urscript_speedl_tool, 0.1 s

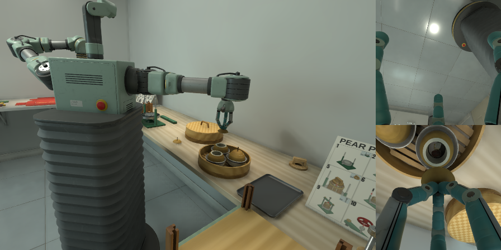R 215 306 959, 0 100 0, -63 0 78, 1, tips 0 -9 147, 7 4 147, -8 4 146. L -647 140 1178, 0 100 0, 100 0 -9, 142, tips 0 82 147, 71 -41 147, -71 -41 147. Base. Camera 490, 2 30 95, 100 -5 0

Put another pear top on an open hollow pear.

speedl(in_tool([0.004, 0.002, -0.003, 0.00, 0.00, 0.00]), a=5) # right
rq_move(255) # right
set_thumb([0.000, 0.000, 0.000]) # right
set_index([0.000, 0.000, 0.000]) # right
set_middle([0.000, 0.000, 0.000]) # right
speedl(in_tool([-0.002, -0.005, 0.001, -0.02, 0.01, 0.00]), a=5) # left
rq_move(0) # left
set_thumb([0.000, 0.000, 0.000]) # left
set_index([0.000, 0.000, 0.000]) # left
set_middle([0.000, 0.000, 0.000]) # left
set_base([-0.014, 0.065, -0.21])
